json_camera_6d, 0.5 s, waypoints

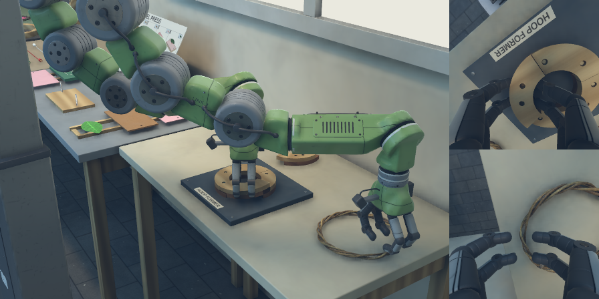R 340 199 1199, 2 91 42, -43 -37 82, 29, tips 18 -25 130, 18 19 129, -18 19 129, -18 -19 129. L 50 95 1412, 3 90 43, 7 -43 90, 35, tips 19 25 146, 18 -27 146, -18 -26 146, -18 25 145. Base. Camera 721, -2 -91 -42
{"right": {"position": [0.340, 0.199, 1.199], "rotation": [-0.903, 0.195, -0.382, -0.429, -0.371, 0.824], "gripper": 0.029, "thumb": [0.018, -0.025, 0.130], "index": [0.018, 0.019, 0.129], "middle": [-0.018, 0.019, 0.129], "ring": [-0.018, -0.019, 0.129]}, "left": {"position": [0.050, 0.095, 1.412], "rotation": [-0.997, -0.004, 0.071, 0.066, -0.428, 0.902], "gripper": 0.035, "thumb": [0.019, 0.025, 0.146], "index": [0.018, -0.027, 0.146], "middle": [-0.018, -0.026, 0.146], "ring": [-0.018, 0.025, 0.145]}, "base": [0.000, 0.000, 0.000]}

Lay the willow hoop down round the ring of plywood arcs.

{"right": {"position": [0.340, 0.200, 1.198], "rotation": [-0.903, 0.194, -0.383, -0.429, -0.371, 0.824], "gripper": 0.030, "thumb": [0.018, -0.023, 0.131], "index": [0.018, 0.023, 0.131], "middle": [-0.018, 0.023, 0.131], "ring": [-0.018, -0.023, 0.131]}, "left": {"position": [0.051, 0.096, 1.414], "rotation": [-0.998, -0.039, 0.054, 0.065, -0.405, 0.912], "gripper": 0.021, "thumb": [0.019, 0.009, 0.141], "index": [0.018, -0.002, 0.137], "middle": [-0.018, -0.002, 0.137], "ring": [-0.018, 0.002, 0.138]}, "base": [0.000, 0.000, 0.000]}
